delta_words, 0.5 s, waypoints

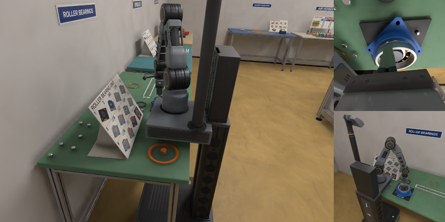R -23 571 1278, 0 100 0, -2 0 100, 0. Base. Camera 677, 2 49 87, 100 -5 0

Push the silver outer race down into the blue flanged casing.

R left 7 down 1 near 1 tipaway 0 B500500500
